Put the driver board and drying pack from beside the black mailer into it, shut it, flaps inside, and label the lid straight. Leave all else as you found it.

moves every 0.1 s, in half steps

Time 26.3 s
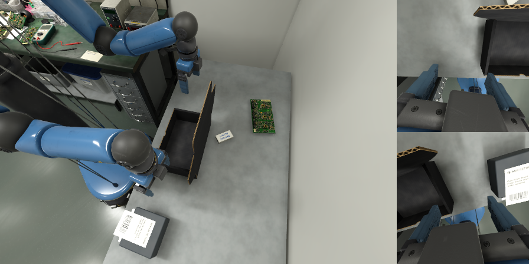C561 R464646289500600500460500408094e386597305 L488643384500600500460500408094e414608404

hold
R494500498500500498500 L504502506498504498500
R486502493498500496500 L509506514496512494500
R471504483496500492500 L517512527489524486500
R453506476496500488500 L530516543485538479500
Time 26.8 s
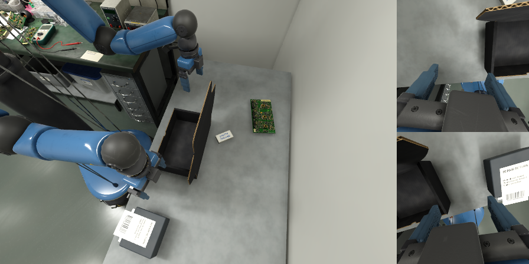C561 R461647287503600498460500408094e382601305 L491645387505600496451498413094e413609406

R437508466493498484500 L534520553483546475500
R426510461491498480500 L536522557481550473500
R426510461491500480500 L536522557481550471500
R435508466491500484500 L536522557481550469500
R451506474494500488500 L536522557483550467500
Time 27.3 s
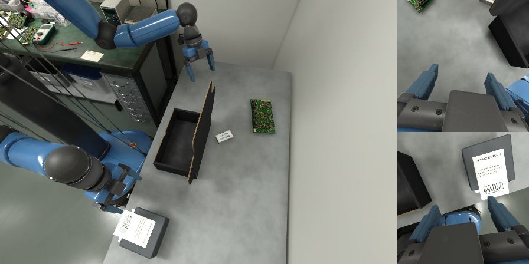C561 R441649277521597491461500408094e358614306 L502652404524592468414505449094e409612417

R469504483496500492500 L534520557483550467500
R486502493 L532518557485550465500
L530518557485548463500
R500500498 L528518555485546465500
L526514553485544465500
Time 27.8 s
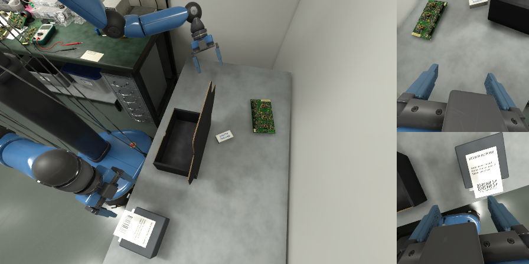C561 R438650275524597490461500408094e353616307 L510656418531576444405528485094e414608429

L518510543489534470500
L509508530493522478500
L505504516498514488500
R498500500
hold
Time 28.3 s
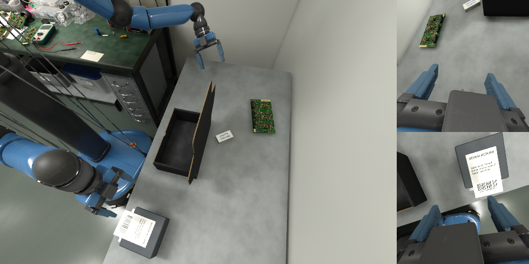C561 R438650275523597490461500408094e353616307 L513658425532567433410544501094e422601436

hold
hold
B501500500
B505501499
B509502499
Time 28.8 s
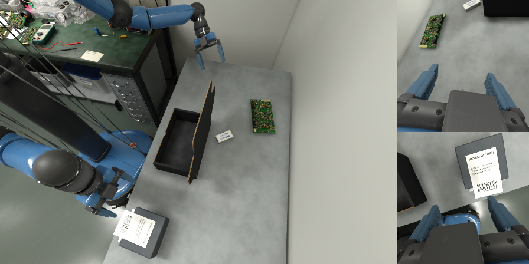C561 R439650275524597489461500408094e353616307 L514658425532567433410544501094e422602436

B514504498
B518504498
B523505497
B526506497
B528507497
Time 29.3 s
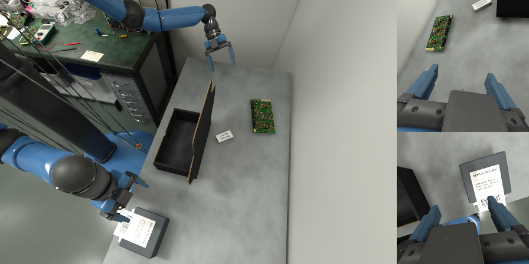C561 R450650271523597489460500409094e364616305 L526658420531567433410543502094e434602433

B530507497
B533507496
B534508496
B534508496
B534508496
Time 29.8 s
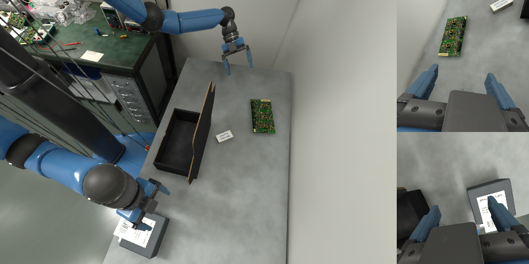C561 R468650266523597489458500409094e381616301 L546658414530567432410543503094e453602428

B534507496
B533507496
B531507496
B529507496
B526506497
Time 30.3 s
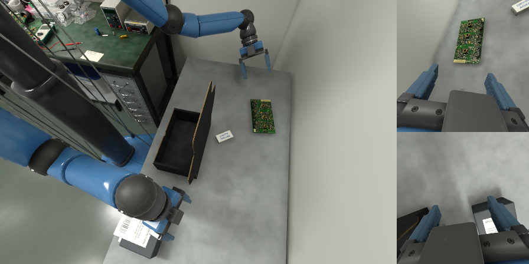C561 R484650260523597489457500410094e398616296 L564658407529567432410543505094e472601422

B523505498
B519504498
B515503498
B510503499
B505502499
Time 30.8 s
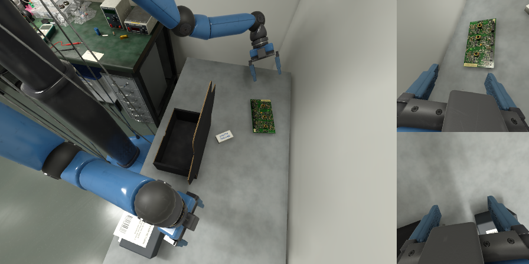C561 R492650257523597489456500410094e407616294 L573659404528567432410543505094e482601419

hold
hold
hold
hold
hold
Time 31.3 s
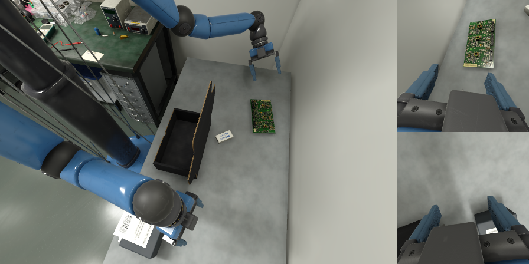C561 R491650258523597488456500410094e407616294 L572658404528567432410543505094e482602419

hold
hold
hold
hold
L497502488506500503490
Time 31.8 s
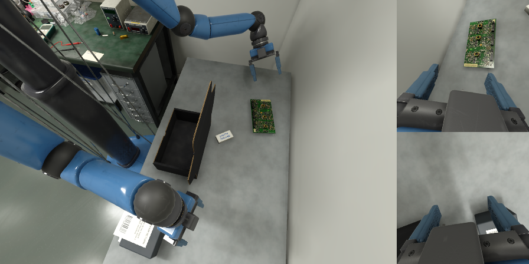C561 R491650258523597488456500410094e407616294 L573658404528567432410543505094e482602419

L496508472515498509500
L492514449530496518500
L488520429542494524500
L485520417548490526500
L483518415550490526500
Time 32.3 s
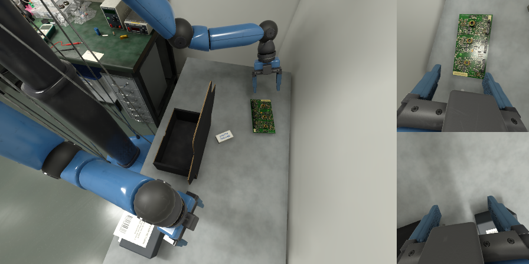C561 R491650258523597488456500410094e407616294 L569663386515591462403521511084e481605406

L479516416552490526500
L479514422552488524500
L483518439542490518500
L486526459529494512500
L492526481514496505500
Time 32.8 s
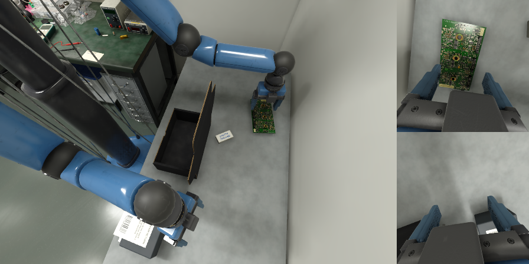C561 R491650257523597489456500410094e407616294 L565669369500600499400501507084e487599388

L498520496504498502500
L498510502
hold
hold
hold
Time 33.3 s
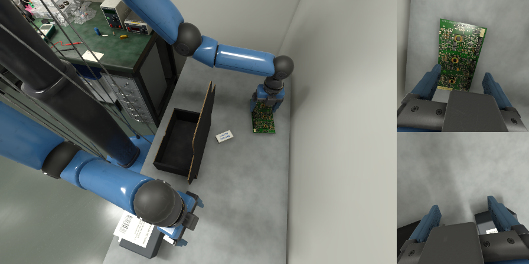C561 R491650258523597488456500410094e407616294 L565671370500600500400500507084e488598387

L500508498
L500520498
L500532498
L500538498
L500536498
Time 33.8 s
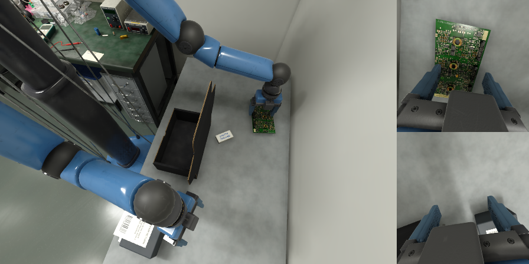C561 R491650258523597488456500410094e407616294 L565679369500600500400500507084e490596387

L500528500
L500518500
L500510500
hold
hold
hold
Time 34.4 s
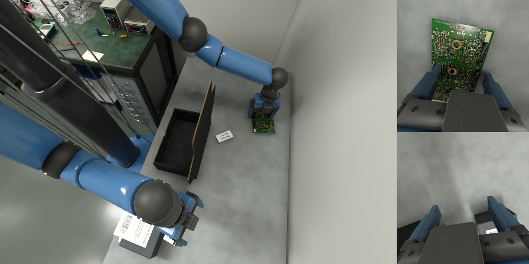C561 R491650258523597488456500410094e407616294 L565683369500600500400500507084e493593386

L500500500500500500497
hold
hold
hold
L500498500500500500497
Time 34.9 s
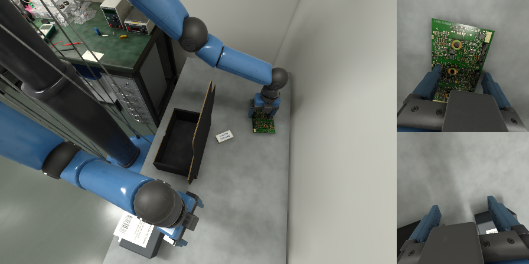C561 R491650258523597489456500410094e407616294 L565683369500600500400500507080e493593386

L500498500500500500497
L500500500500500500497
L500500500500500500497
L500498500500500500497
L498498500500500500497
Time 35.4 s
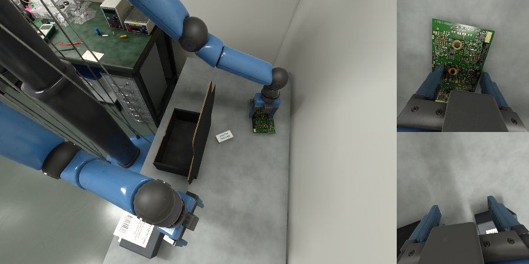C561 R491650258523597489456500410094e407616294 L565683369500600500400500507072e493593386

L498500500500500500497
L500500500500500500497
L500500500500500500497
L500500500500500500497
L500500500500500500497
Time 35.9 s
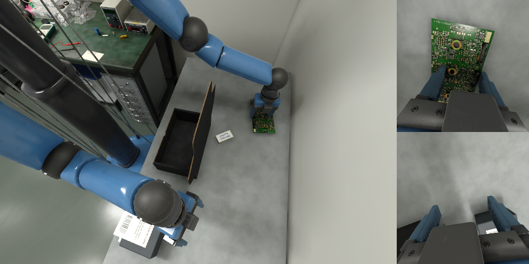C561 R491650258523597489456500410094e407616294 L565683369500600500400500507065e493593386

L500498500500500500497
L500498500500500500497
L498500500500500500497
L500500500500500500497
L500500500500500500497
